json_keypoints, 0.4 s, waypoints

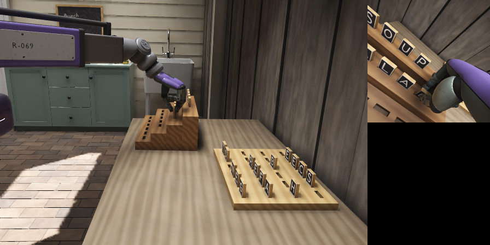R 543 488 125, 6 -1 -100, 100 0 6, 4, tips 15 36 123, 22 55 121, 4 54 123, -9 31 78, -18 32 70. Base. Camera 526 -543 382, 5 96 -29, 100 -4 3
{"arm": {"points": [535.6, 489.2, 245.0, 531.3, 488.0, 124.5, 555.1, 487.9, 126.0], "thumb": [14.8, 35.6, 122.9], "index": [21.6, 54.7, 121.1], "middle": [3.5, 54.4, 123.1], "ring": [-8.8, 31.3, 77.9], "little": [-18.2, 32.2, 70.2]}, "base": [0.0, 0.0, 0.000]}

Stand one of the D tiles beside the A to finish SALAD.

{"arm": {"points": [538.4, 486.6, 243.0, 534.3, 487.1, 122.7, 554.2, 487.1, 123.7], "thumb": [13.7, 36.0, 121.4], "index": [21.4, 54.9, 121.4], "middle": [3.8, 54.2, 122.1], "ring": [-8.9, 31.2, 76.9], "little": [-17.9, 32.5, 70.9]}, "base": [-0.1, 0.1, 0.000]}
